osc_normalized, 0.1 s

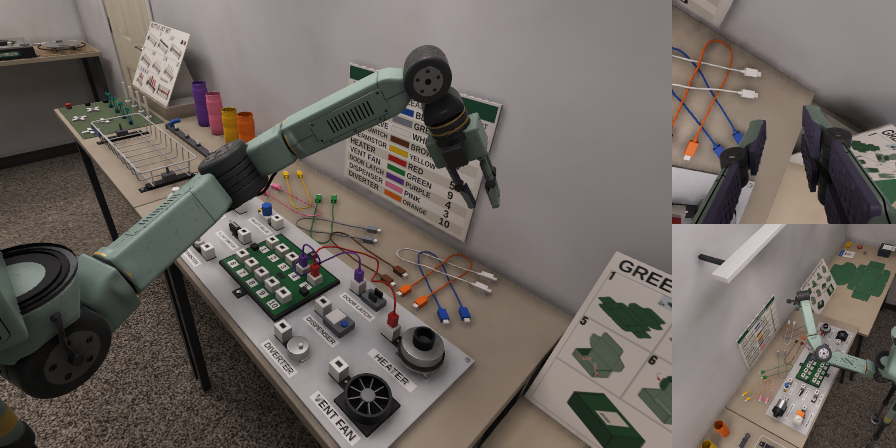R 883 -213 1102, 40 -36 -84, 35 -79 50, 30. Base. Camera 275 -481 1450, 56 60 -57, 74 -67 3

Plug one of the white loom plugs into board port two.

[0.000, 0.000, 0.000, 0.000, 0.000, 0.000, 0.50, 0.013, -0.021, 0.000]
